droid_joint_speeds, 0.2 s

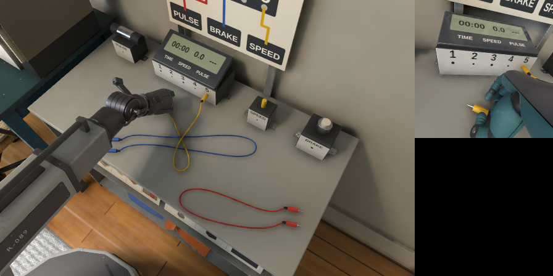R joints -25 80 102 -5 -37 46, 697 320 8, 7 43 -90, 99 -17 -1, 9, tips 17 28 104, 18 68 105, 6 36 86, -9 31 78, -18 32 70. Torso joints 495. Base. Camera 472 -284 827, 29 42 -86, 79 -61 -3

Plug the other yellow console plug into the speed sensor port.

[-0.01, -0.06, 0.013, -0.02, 0.06, 0.03, 0.90, 0.000, 0.000, 0.000, 0.000, 0.000, 0.000, 0.000, 0.000, 0.000, 0.000, 0.000, 0.000, 0.000, 0.000, 0.000, 0.000, 0.000, 0.000, 0.00]
